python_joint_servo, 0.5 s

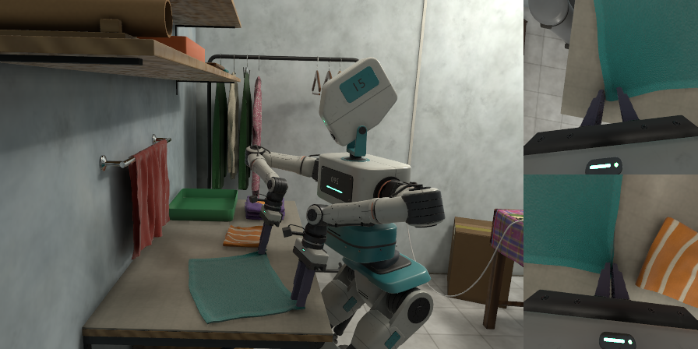R joints 100 48 -108 138 -106 80 101, 347 -172 743, 21 -2 -98, -16 -99 -1, 4. L joints 114 57 -122 131 -100 68 71, 391 222 750, 21 -2 -98, -6 -100 1, 30. Torso joints 203. Base. Camera 920 1198 1349, -37 -90 -20, -93 38 3
right.servo_j([1.737, 0.838, -1.880, 2.411, -1.851, 1.392, 1.767])
right.gripper.move(0.004)
left.servo_j([1.982, 0.993, -2.131, 2.289, -1.744, 1.182, 1.238])
left.gripper.move(0.030)
torso.move(0.203)
base.move(0.000, 0.000, 0.000)

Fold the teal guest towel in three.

right.gripper.move(0.006)
left.servo_j([2.022, 1.009, -2.101, 2.291, -1.693, 1.224, 1.218])
